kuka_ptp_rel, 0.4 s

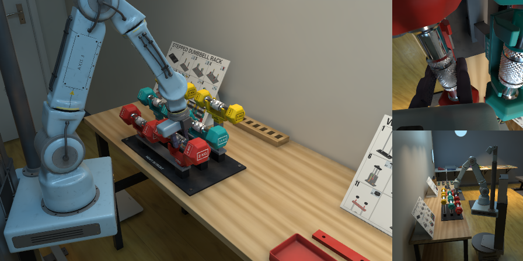R joints -18 17 -5 134 4 21 65, 427 96 145, 17 7 -98, 90 40 18, 30. Torso joints 512. Base. Camera 234 -951 745, 19 86 -47, 97 -23 -2

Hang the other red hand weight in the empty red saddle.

PTP_REL {A1 2.61, A2 2.31, A3 2.24, A4 0.46, A5 3.10, A6 -2.80, A7 -2.10}
GRIP(0.7)
